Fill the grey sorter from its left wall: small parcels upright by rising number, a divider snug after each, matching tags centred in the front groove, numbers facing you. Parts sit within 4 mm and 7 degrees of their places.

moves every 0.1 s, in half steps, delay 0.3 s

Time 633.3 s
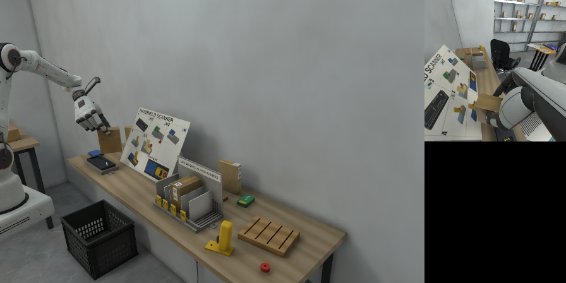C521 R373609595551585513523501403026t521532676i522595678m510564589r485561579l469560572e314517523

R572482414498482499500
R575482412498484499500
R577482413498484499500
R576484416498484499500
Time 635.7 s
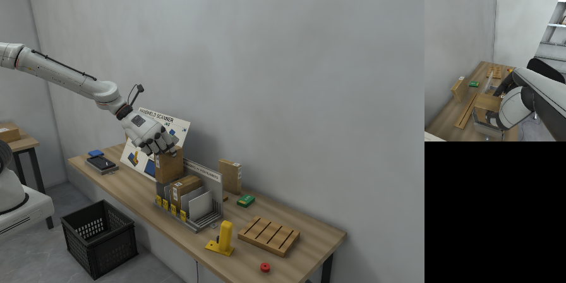C521 R457604512537587533567500426026t521533677i522596678m510564589r485561579l469560572e316509487

hold
hold
R498498501
hold
R498498501
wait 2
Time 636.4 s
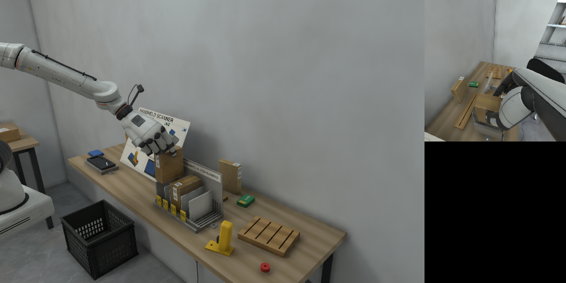C521 R457604512537587533567500425026t521533677i522596678m510564589r485561579l469560572e316509487

hold
R498500501500498500500
R498506501
R498508499
R498508499
R498508499
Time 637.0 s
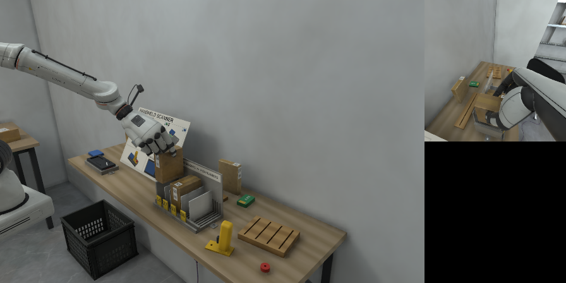C521 R456605512537587533567500426026t521533677i522596678m510564589r485561579l469560572e317509487

R498508501
R498508499
R498506499
R498504499
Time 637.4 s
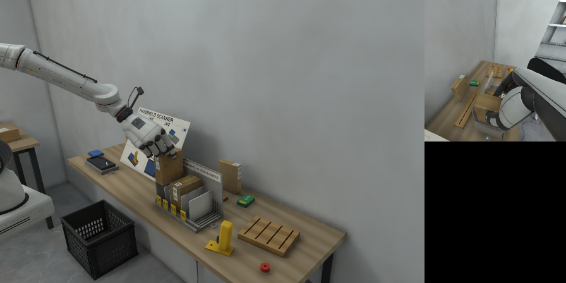C521 R456607512537587533567500426026t521533677i522596678m510564589r485561579l469560572e317509487

hold
hold
hold
R498506499
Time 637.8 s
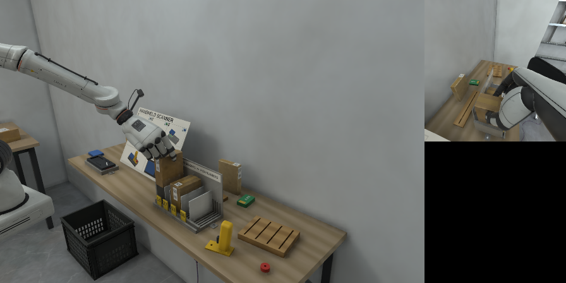C521 R456609512537587533567500426026t521533677i522596678m510564589r485561579l469560572e318509488

R498516499501500498500
R498530499
R498540499503500497500
R500544500505500495500
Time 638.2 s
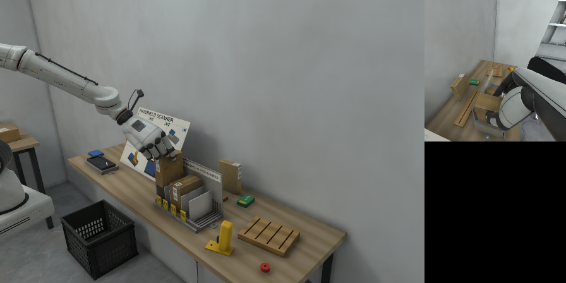C521 R456609512537587533567500426026t521533677i522596678m510564589r485561579l469560572e318509488

R500544500505500495500
R500538500
R498530501
R498524501
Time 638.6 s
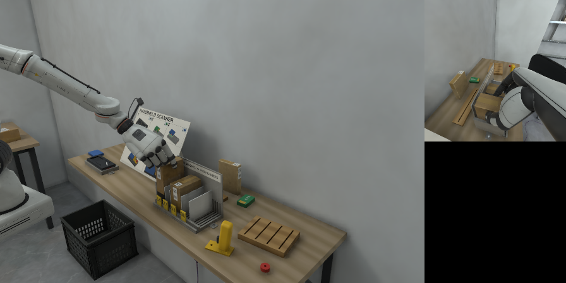C521 R457619513539585536568500426026t521533677i522596678m510564589r485561579l469560572e324510489

R498518501
R498512499
R498508499498500501500
R498504499
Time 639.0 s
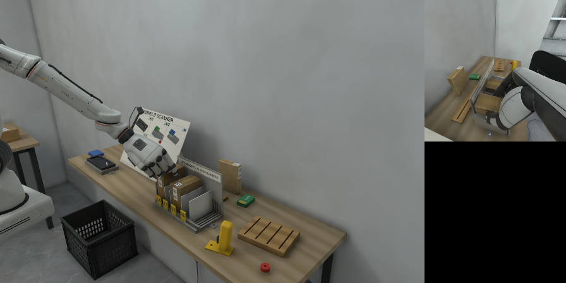C521 R457625513540584536567500426026t521533677i522596678m510564589r485561579l469560572e327510490

hold
hold
R500500500t501507499i501493499
R500498500t499500500i499500500
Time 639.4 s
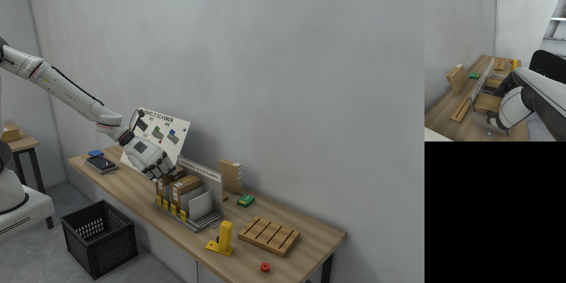C521 R457628513539585535567500426026t522533677i522596678m510564589r485561579l469560572e328511490

Rt500499500i500501500
R500498500t500499500i500501500
Rt500498500i500502500
Rt500497500i500503500
R498498499t500496500i500506500m500499506r500498505l501497503
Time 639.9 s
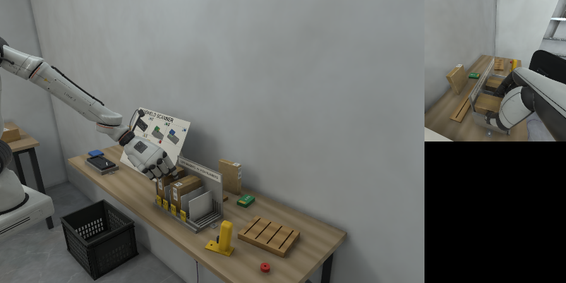C521 R457628513539585535567500426029t521530677i521598678m510564589r485561579l469560572e328511490

Rt500498500m500499508l500498504
Rt500501500m499499508r500497509l501497508
R500496500m499500509r500499506l500499505
R500484500m499499508r500500505
R497472503m500499505r500500503l501500502
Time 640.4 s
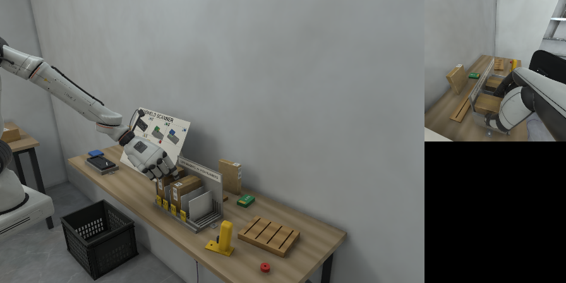C521 R457628513539585535567500426034t521528677i521604678m509563596r486559585l469557577e328511490

R488460522495494497500m500500503r500500503l501500502
R478456544489486493500r500500503l501500502
R470450567484480490500r500499502l500500503
R464446582480474489500i500499500m500500501r500499502
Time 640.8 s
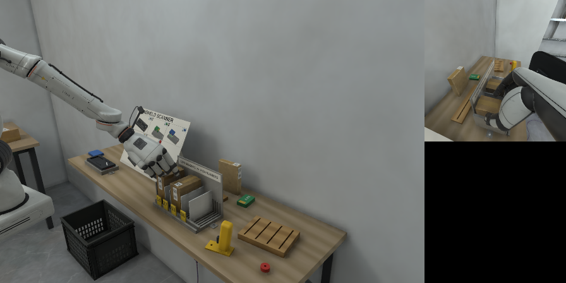C521 R456622515539585535569498427033t521529677i522604678m509561604r486558591l469556581e325510490

R460448589478472488500l501500502
R460452589478472488500l501499501
R462454591480472489500
R462456591480472491500t500501500i500499500
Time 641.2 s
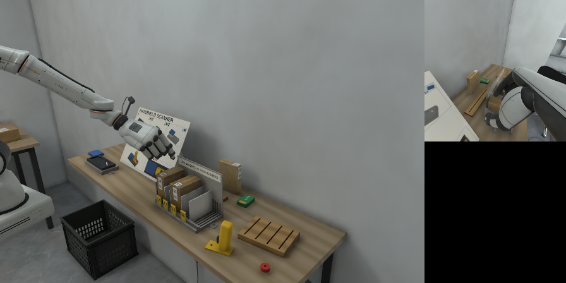C521 R449611531541586529579482441033t521529677i522604679m509562605r486557594l469556584e315509489

R461460593479472492500
R459462595479470492500
R459466593481470493500
R458466597481470493500i500499500
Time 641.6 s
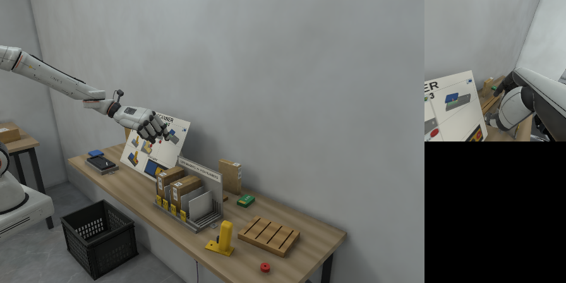C521 R441603548543587524586468460032t521530677i522604679m509562605r486557594l470555585e312508487

R458468597481470495500
R458472597479470494500
R459474595481470495500
R458474597480470497500t500501500i499499500
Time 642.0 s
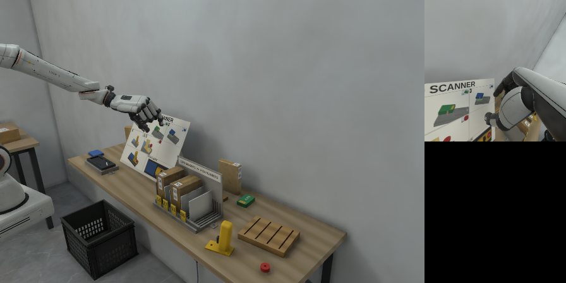C521 R431594571544588518590458487031t521530677i522603679m509562605r486557594l470555585e311508488

R456476596480470497500
R456478596480472497500
R456482598480470499500
R456482598482470499500
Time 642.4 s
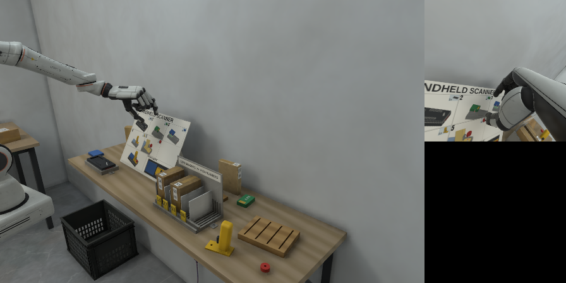C521 R423589589544589513588455511031t521530677i521603679m509562605r486557594l470555585e312509491

R454486596482470499500
R454488596482470499500i500498500
R454494596481470501500
R452498597483468502500
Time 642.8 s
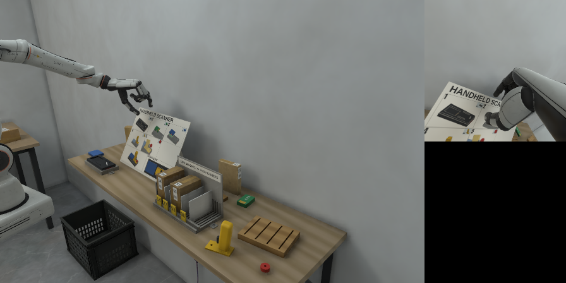C521 R413586610543590508583457536030t521531677i521603679m509562605r486557594l470555585e315510499

R453508593483470502500
R454516589483470502500t500501500
R452532589482468504500
R455544583484470504500i500499499
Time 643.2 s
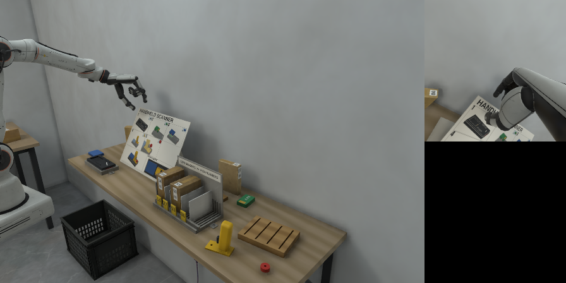C521 R402585631542591503572465560030t521531677i521602679m509562605r486557594l470555585e318512509

R460558574484470504500
R461566568484468504500
R465574561484468504500
R470576552486470505500
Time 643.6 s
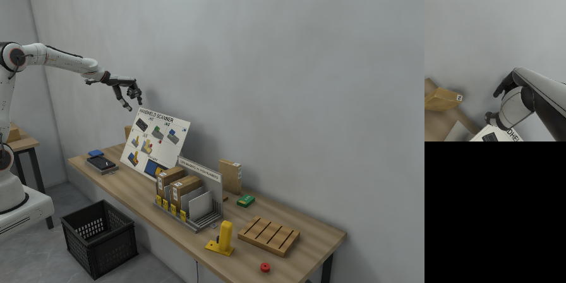C521 R390595652540592497555478580029t522532677i522601678m509562605r486557594l470555585e321520526

R477576541488474505500
R481568532490478506500
R488550522495484505500
R493532513497490503500
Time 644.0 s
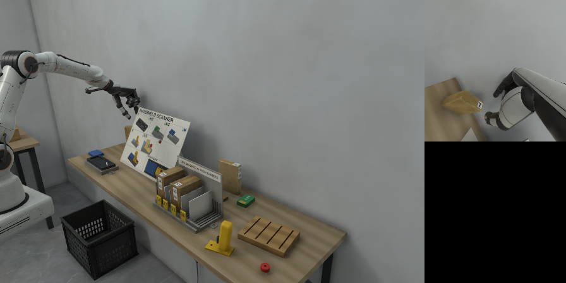C521 R383610663539592494538490592029t522532677i522601678m509562605r486557594l470555585e323526536

R497514503
hold
hold
hold
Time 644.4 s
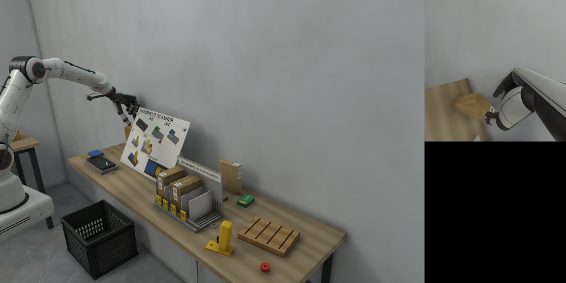C521 R380620668538592492529496596029t522532677i522601678m509562605r486557594l470555585e325532543

hold
hold
R501498498
hold
hold
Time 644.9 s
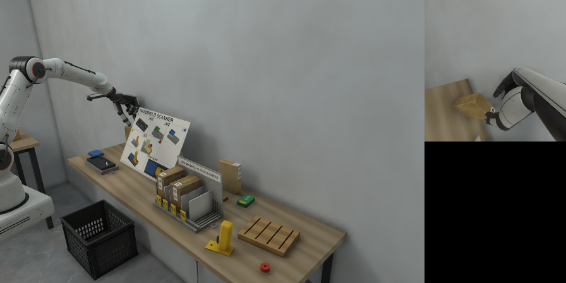C521 R381620668537593493529495596029t522532677i522601678m509562605r486557594l470555585e325532542

hold
hold
R501498496
R502496494
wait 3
R503506495
R506514493
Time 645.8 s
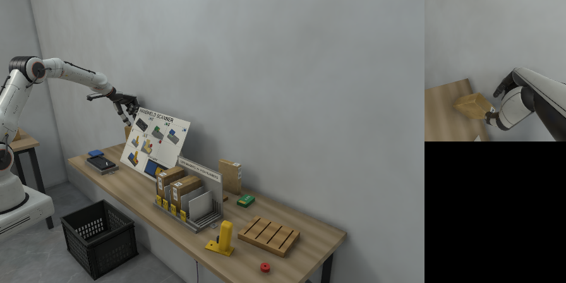C521 R381619667537593493529495596029t522532677i522601678m509562605r486557594l470555585e325531542

R508524494
R505530495
R503528497
R501520496
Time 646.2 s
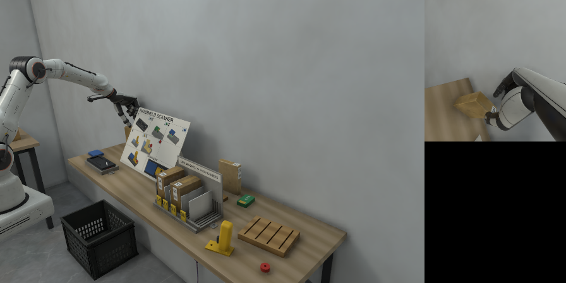C521 R382623667537593493529495596029t522532677i522601678m509562605r486557594l470555585e325532543

R501508496
hold
R501498498
R501498498t500504499i500499500
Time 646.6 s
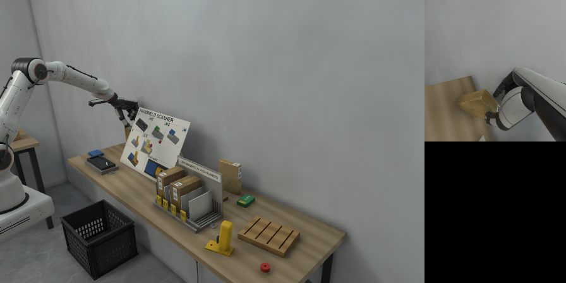C521 R382628667537593493529495596029t522532677i522601678m509562605r486557594l470555585e326533544

Rt500506499i500496500
Rt500505500
Rt500503500i500496500
Rt500503500i500496500
Rt499504500
Ri499496500
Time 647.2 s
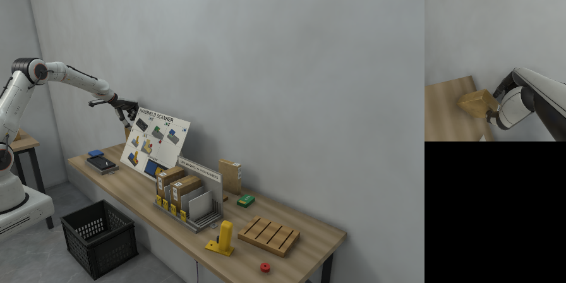C521 R382628667537593493529495596022t522537676i522598678m509562605r486557594l470555585e326533544

Rt500504500i499496500
Rt500501500i499500500
Rt501506499i501495499m500500498r500500498l500501498
Rt501511497i502490497m500499495r500500496l501500496
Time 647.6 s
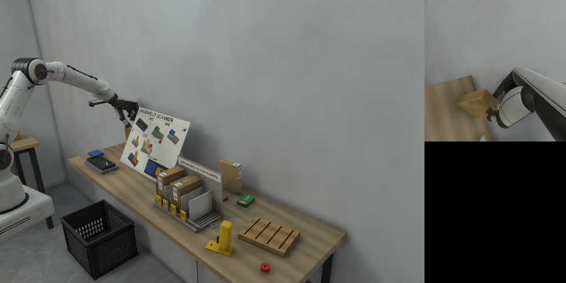C521 R382628667537593493529495596017t521540677i521595678m509562605r486557594l470555585e326533544

Rt501514496i502486496r500500496l501501496
Rm500500495r500500496l501501496
Rt501514497i501487497m500500495r500500496l501501496
Rr500501496
Rm500500496r500501496l500501497
Rm500500496r500501496l500501497
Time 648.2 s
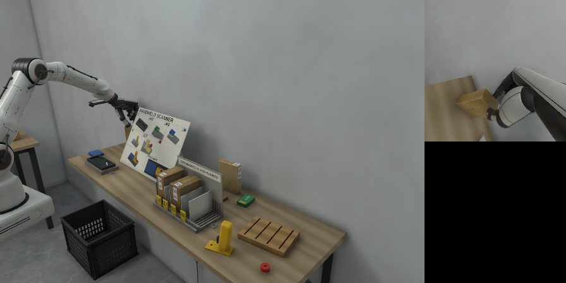C521 R382628667537593493529495596015t521541676i522593678m509561599r486557589l470556580e326533544

R501496498
R497484495m500501496r500501496l500501497
R492470490
R476454475500504500500
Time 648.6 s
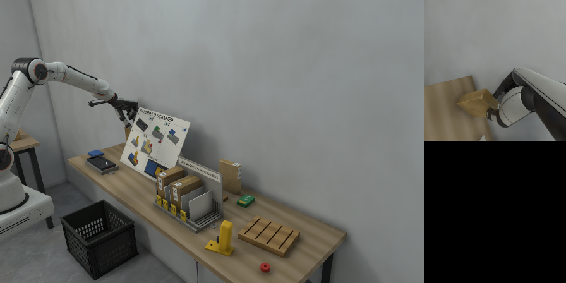C521 R382628667537593493529495596015t521542677i522594678m509561594r486558584l470558576e326533544

R459446458499508502500m500502498r499502498l500501499
R450432446500510500500
R449428433500512500500
R456430424498518499500
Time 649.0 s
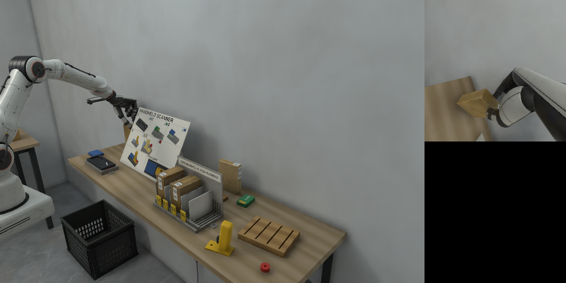C521 R379621663537593493531495595015t521542677i521594678m509562590r486558581l469559573e322527538

R466432419496526501500
R479436414496532501500
R491440407496536501500
R505448402496538501500
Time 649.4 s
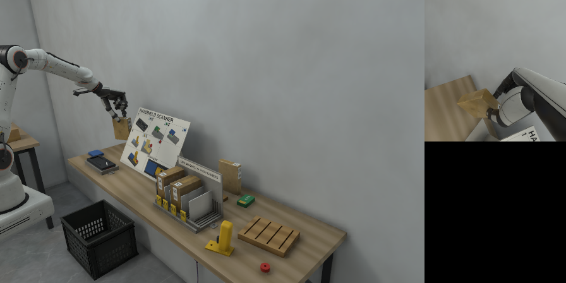C521 R368607649536593490541494591016t522542677i521594678m509564589r486560580l469560572e316517523

R518454401496540501500
R530462402496540499500
R540468401496540499500
R548474403494538500500
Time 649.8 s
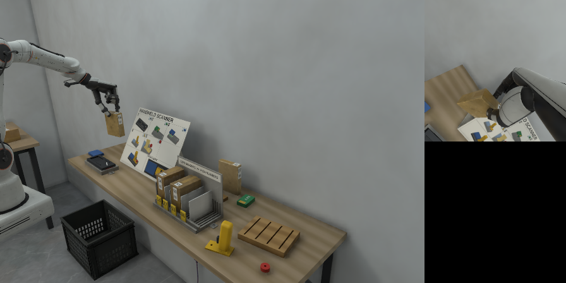C521 R367595629532593481563494577016t522542677i521594678m509564589r486560580l469560572e313512511

R554476403494540500500
R557480401496540499500t499513496i502486496r500501499
R558482404496540499500
R560484406496540499500
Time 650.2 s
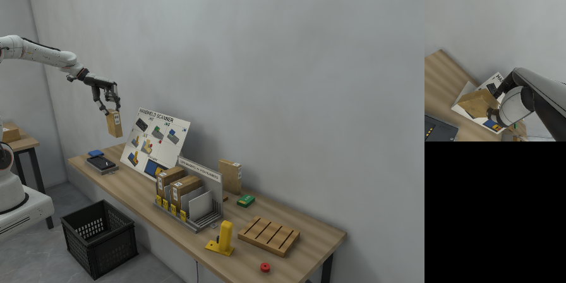C521 R375589610526593473580495559016t522542677i521594678m509564589r486560580l469560572e312511504

R564486407494540498500
R566488408494538498500
R568490406496538499500
R568492408496538499500
